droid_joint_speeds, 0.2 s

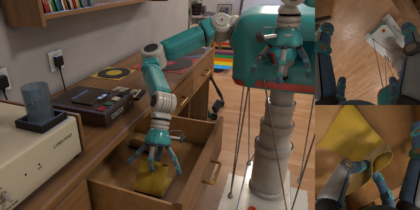R joints 54 59 -62 85 55 -51 43, 607 -350 75, 51 4 -86, 86 3 51, 0, tips 0 -3 120, 84 0 117, 0 11 121, -89 0 115. L joints 109 24 -67 82 -75 99 -7, 418 -27 371, 0 0 -100, 0 -100 0, 126, tips 0 73 123, 73 0 123, 0 -73 123, -73 0 123. Torso joints 337. Camera 1247 -38 623, -83 -38 -42, -40 92 -3

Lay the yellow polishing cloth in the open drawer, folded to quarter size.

[-0.29, 0.08, 0.02, 0.26, -0.52, 0.26, 0.33, 1.00, 0.000, 0.000, 0.000, 0.000, 0.000, 0.000, 0.000, 0.000, 0.000, 0.000, 0.000, 0.000, 0.00, 0.00, 0.00, 0.01, 0.00, 0.00, 0.00, 0.00, 0.000, 0.000, 0.000, 0.000, 0.000, 0.000, 0.000, 0.000, 0.000, 0.000, 0.000, 0.000, 0.000]
